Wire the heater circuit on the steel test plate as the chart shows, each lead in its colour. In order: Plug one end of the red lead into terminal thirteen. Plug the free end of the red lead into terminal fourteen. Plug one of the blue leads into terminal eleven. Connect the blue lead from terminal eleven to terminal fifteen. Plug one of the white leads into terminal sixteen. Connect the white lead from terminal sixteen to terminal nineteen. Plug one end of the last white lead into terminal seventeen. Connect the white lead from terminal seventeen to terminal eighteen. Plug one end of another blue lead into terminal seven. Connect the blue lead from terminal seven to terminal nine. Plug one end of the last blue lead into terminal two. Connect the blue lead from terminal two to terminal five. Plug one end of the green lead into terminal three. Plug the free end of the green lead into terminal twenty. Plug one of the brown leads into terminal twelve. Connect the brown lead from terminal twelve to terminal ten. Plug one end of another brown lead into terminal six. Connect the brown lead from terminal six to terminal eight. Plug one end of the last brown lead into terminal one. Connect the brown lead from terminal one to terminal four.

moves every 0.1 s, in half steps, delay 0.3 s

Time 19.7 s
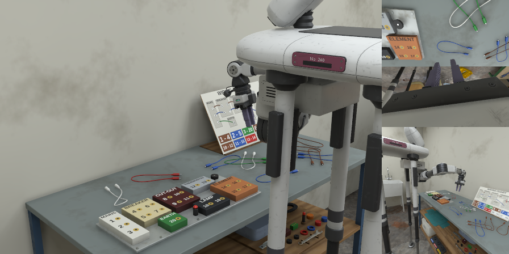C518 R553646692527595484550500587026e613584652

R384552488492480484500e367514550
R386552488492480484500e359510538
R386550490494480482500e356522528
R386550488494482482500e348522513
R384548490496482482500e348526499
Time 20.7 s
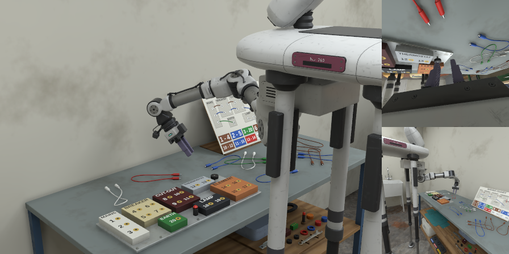C518 R492672686561579488518501598026e537597665

R434544495500488488500
R460536495500492492500
R484520500
hold
hold
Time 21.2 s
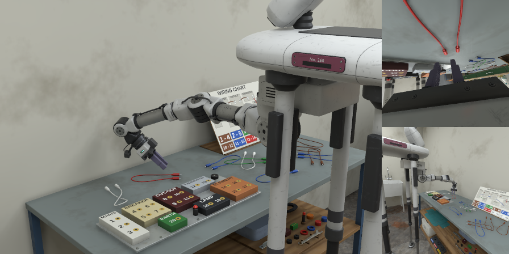C518 R470683684571571496506500600026e507616650

hold
R520506500500498500500
R540514499500496498500
R556524499500494498500
R556532499500494498500
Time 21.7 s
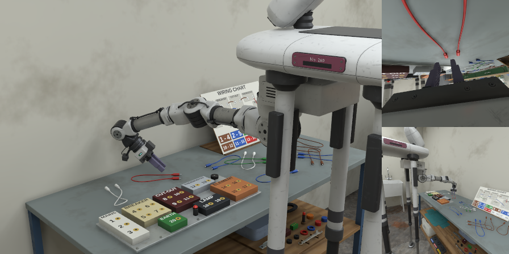C518 R471685684571571496505500600026e508616651

R540536499e528498518
R516538498e504512502
R502532498
R500524500
R498512500
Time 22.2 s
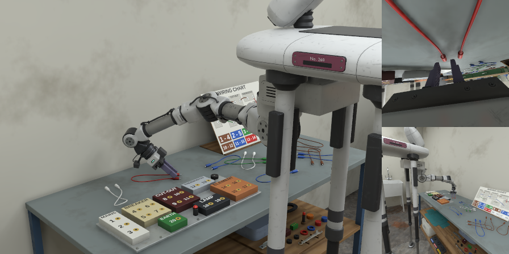C518 R482693684572569499501500600026e517615657

hold
hold
R500508500498500502475
R500504502
hold
R500502500
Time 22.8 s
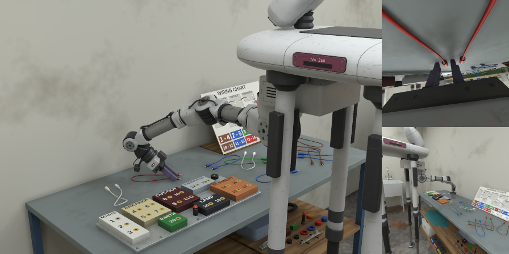C518 R482694684573569499502499600025e517617657

hold
hold
R500502498500500500500
hold
hold
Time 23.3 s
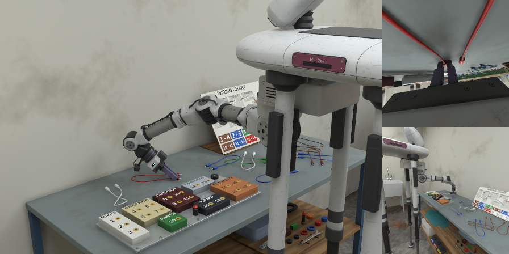C518 R482694684572569499502500600010e517616657

R498480500
R494458498500500502500
R468438493500498512500
R436434487500494522500e494450496
R406438480499492530500e480452486
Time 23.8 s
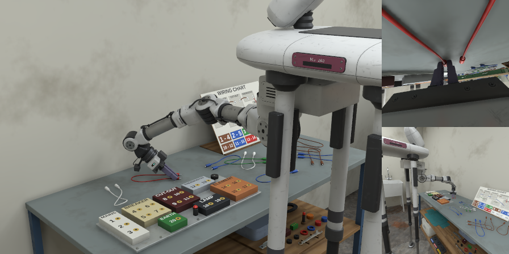C518 R482692684572569499501500600010e518614658

R388446474499490536500e474462482
R380454472497488540500e478470480
R380454474497488544500e476474484
R380458474497488546500e484478486
R380458474495488548500e484482488
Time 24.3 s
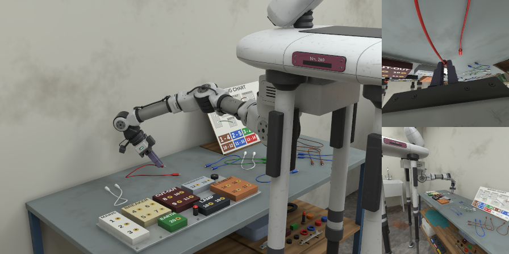C518 R461676679553585503495500600010e513603654

R382462474493486550500e488486492
R384464474491486552500e494490496
R388466474491486554500
R404468476489486554500
R464480481489486550500
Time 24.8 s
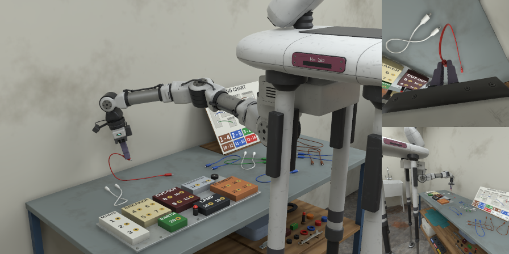C518 R430665672514599502483500598010e510599651

R526490484487488546500
R576496485487490540500e659504579
R606502486489490532500e671504563
R626508488492492526500
R632512490492494520500
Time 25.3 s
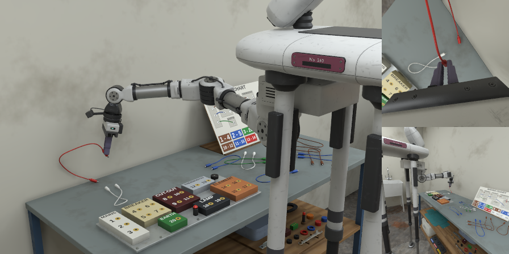C518 R419660666471595492471500596010e531599664

R634514494492494516500e660528513
R632516494494494514500e658526497
R634516494494496514500e656530483
R634520494494496514500e655540469
R634520494494494514500e647544456
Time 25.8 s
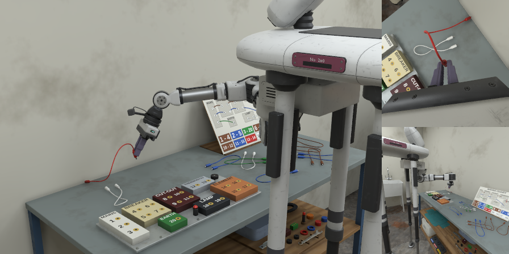C518 R452662663453587483465499594010e574604670

R632524494494494512500
R630524494494496512500
R630530494494496512500e623560416
R624536494494496512500e610552410
R612542494494496510500
